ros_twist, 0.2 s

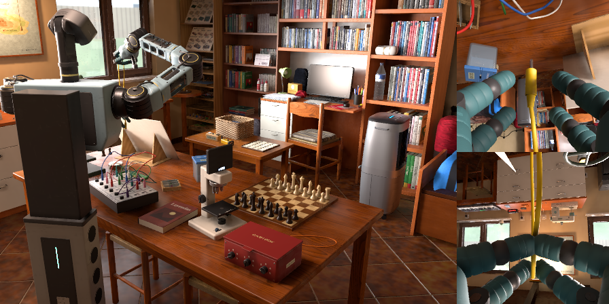R 557 9 1362, 61 62 -50, -71 70 0, 0, tips 19 -4 109, 19 7 109, -19 7 129, -19 -7 129. L 549 22 1077, 48 -41 -77, 70 71 6, 30, tips 19 24 131, 19 -23 131, -19 -24 131, -19 23 131. Base. Camera -1318 -753 1538, 94 13 -30, 14 -99 0

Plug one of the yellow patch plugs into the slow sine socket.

right_twist: {linear: {x: 0.000, y: 0.000, z: 0.000}, angular: {x: 0.00, y: 0.00, z: 0.00}}
right_gripper: {position: 0.001}
right_thumb: {thumb_x: 0.000, thumb_y: 0.000, thumb_z: 0.000}
right_index: {index_x: 0.000, index_y: 0.000, index_z: 0.000}
right_middle: {middle_x: 0.000, middle_y: 0.000, middle_z: 0.000}
right_ring: {ring_x: 0.000, ring_y: 0.000, ring_z: 0.000}
left_twist: {linear: {x: 0.033, y: -0.032, z: 0.003}, angular: {x: 0.00, y: 0.00, z: 0.00}}
left_gripper: {position: 0.022}
left_thumb: {thumb_x: 0.000, thumb_y: -0.006, thumb_z: 0.000}
left_index: {index_x: 0.000, index_y: 0.005, index_z: 0.001}
left_middle: {middle_x: 0.000, middle_y: 0.005, middle_z: -0.001}
left_ring: {ring_x: 0.000, ring_y: -0.006, ring_z: 0.000}
cmd_vel: {linear: {x: 0.000, y: 0.000}, angular: {z: 0.00}}
